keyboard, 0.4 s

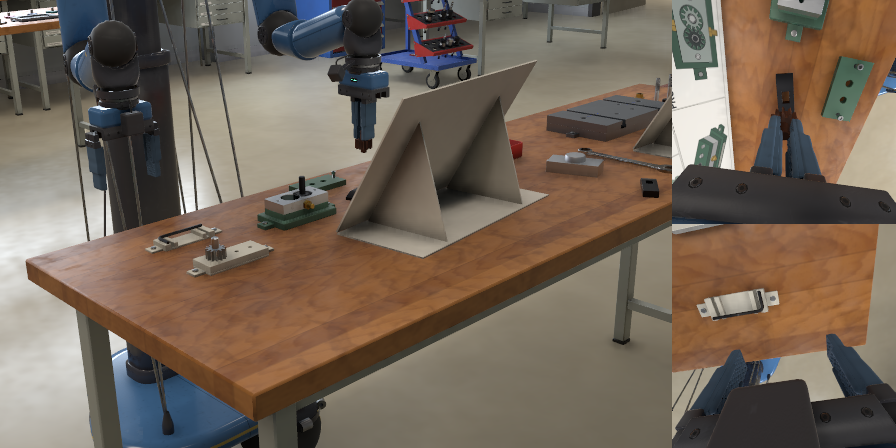R -368 440 1489, 0 100 0, -72 0 -69, 94. L 44 441 1749, 0 100 0, -68 0 74, 11. Base. Camera 571, -1 34 94, 100 3 0

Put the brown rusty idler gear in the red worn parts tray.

L> d68 w64 x11
